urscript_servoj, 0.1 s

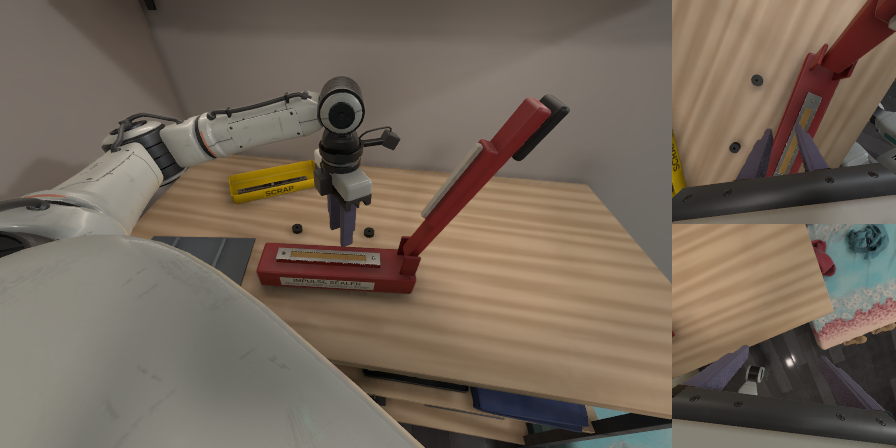R joints 114 46 -102 81 -75 97 -146, 518 -300 246, 0 0 -100, 0 -100 0, 128. L joints 66 58 -60 112 82 -102 25, 421 281 115, 0 -1 -100, -41 -91 1, 41. Torso joints 348. Base. Head 40 46. Camera 132 52 518, 53 45 -72, 64 -77 0
servoj([1.9839, 0.8046, -1.7856, 1.4136, -1.3046, 1.7004, -2.5461]) # right
rq_move(0) # right
servoj([1.1486, 1.0163, -1.0452, 1.9624, 1.4305, -1.7887, 0.4450]) # left
rq_move(173) # left
set_torso([0.348])
set_base([0.000, 0.000, 0.0000])
set_head([0.6985, 0.7997])

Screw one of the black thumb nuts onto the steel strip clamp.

servoj([1.9836, 0.8043, -1.7855, 1.4127, -1.3042, 1.7010, -2.5467]) # right
servoj([1.1607, 0.9419, -1.0313, 1.8358, 1.3875, -1.8024, 0.7884]) # left
set_base([0.000, 0.000, -0.0001])
